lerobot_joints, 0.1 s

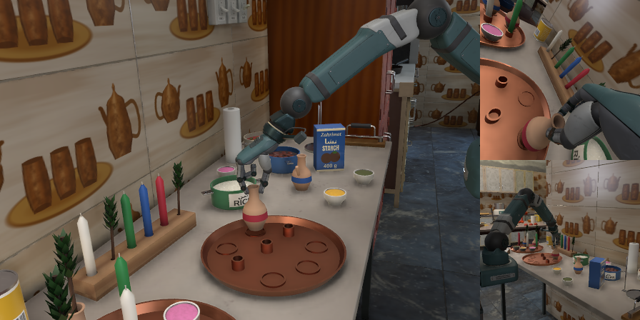R joints -34 42 84 17 0, 610 394 125, 0 0 -100, 82 57 0, 9, tips 17 30 124, 16 64 125, 6 45 63. Torso joints 705. Base. Camera 143 1243 529, 48 -82 -32, -87 -49 -5
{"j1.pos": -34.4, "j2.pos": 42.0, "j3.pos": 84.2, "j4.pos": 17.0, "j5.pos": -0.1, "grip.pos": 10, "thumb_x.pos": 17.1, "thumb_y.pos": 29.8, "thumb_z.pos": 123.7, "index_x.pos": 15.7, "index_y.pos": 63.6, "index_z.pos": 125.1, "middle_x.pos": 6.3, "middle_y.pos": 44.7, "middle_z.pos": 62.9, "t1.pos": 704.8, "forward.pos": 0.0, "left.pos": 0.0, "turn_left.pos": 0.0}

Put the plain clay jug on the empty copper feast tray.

{"j1.pos": -34.3, "j2.pos": 43.3, "j3.pos": 83.9, "j4.pos": 15.9, "j5.pos": -0.1, "grip.pos": 0, "thumb_x.pos": 16.1, "thumb_y.pos": 39.8, "thumb_z.pos": 121.7, "index_x.pos": 17.2, "index_y.pos": 54.3, "index_z.pos": 122.6, "middle_x.pos": 6.3, "middle_y.pos": 44.7, "middle_z.pos": 62.8, "t1.pos": 704.9, "forward.pos": 0.0, "left.pos": 0.0, "turn_left.pos": 0.0}
